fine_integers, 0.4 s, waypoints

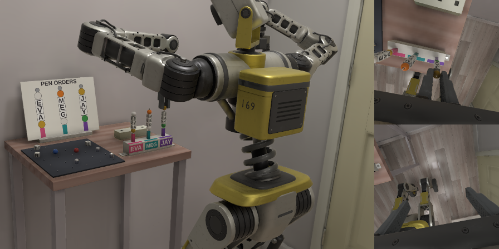R 278 -275 271, 0 0 -100, 0 -100 0, 110. L 376 32 147, 0 0 -100, 3 -100 0, 14. Base. Camera -796 860 501, 75 -60 -28, -61 -79 6
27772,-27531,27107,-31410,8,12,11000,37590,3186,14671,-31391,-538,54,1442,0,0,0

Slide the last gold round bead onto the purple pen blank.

27765,-27530,27110,-31412,1,15,11000,37593,3184,14078,-31394,-531,44,0,-1,0,1
